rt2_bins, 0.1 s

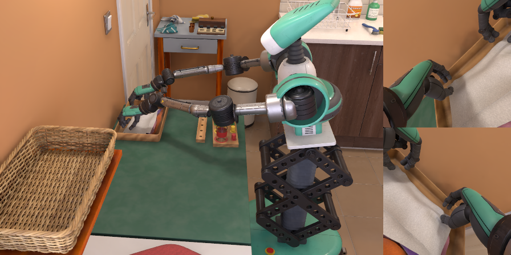R 766 -209 823, 29 0 -96, 94 20 29, 21, tips 15 29 124, 24 65 125, 6 65 125, -10 41 66, -22 39 59. L 775 -30 821, 29 0 -96, -94 19 -29, 18, tips 15 -30 124, 24 -63 125, 6 -63 125, -10 -40 66, -21 -39 59. Base. Camera 333 1536 1782, 8 -85 -52, -100 -10 1

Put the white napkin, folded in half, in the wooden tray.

0 127 128 132 128 128 128 197 128 128 128 128 128 128 128 128 128 128 128 128 128 128 128 128 128 132 128 128 128 208 128 128 128 128 128 128 128 128 128 128 128 128 128 128 128 128 128 128
